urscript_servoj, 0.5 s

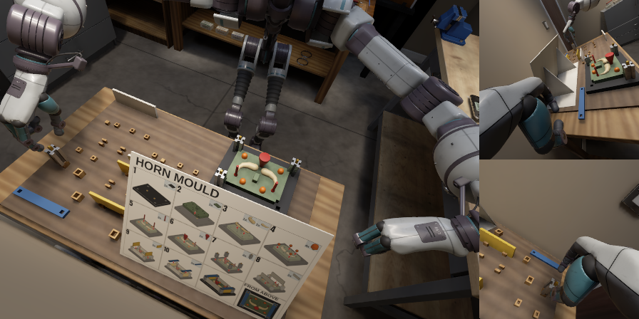R joints 137 74 -94 97 68 -65 42, 814 -533 943, 5 -1 -100, 97 -25 5, 23, tips 22 28 153, 22 88 155, 9 54 93. L joints 121 40 -66 54 114 -83 -61, 930 301 956, 3 -13 -99, -26 96 -13, 8, tips 24 -38 133, 26 -79 135, 9 -54 93. Torso joints 272. Base. Camera 1135 -41 1494, -57 1 -82, -16 98 13
servoj([2.3935, 1.2847, -1.6325, 1.6866, 1.1869, -1.1339, 0.7361]) # right
rq_move(206) # right
set_thumb([0.022, 0.028, 0.153]) # right
set_index([0.022, 0.088, 0.155]) # right
set_middle([0.009, 0.054, 0.093]) # right
servoj([2.1205, 0.7038, -1.1515, 0.9486, 1.9919, -1.4516, -1.0622]) # left
rq_move(237) # left
set_thumb([0.024, -0.038, 0.133]) # left
set_index([0.026, -0.079, 0.135]) # left
set_middle([0.009, -0.054, 0.093]) # left
set_torso([0.272])
set_base([0.000, 0.000, 0.0000])

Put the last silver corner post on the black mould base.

servoj([2.3786, 1.2899, -1.6300, 1.6602, 1.1876, -1.1086, 0.7109]) # right
set_thumb([0.022, 0.028, 0.154]) # right
servoj([2.1208, 0.7031, -1.1517, 0.9473, 1.9919, -1.4525, -1.0623]) # left
set_thumb([0.024, -0.037, 0.133]) # left
set_base([0.000, 0.000, 0.0003])
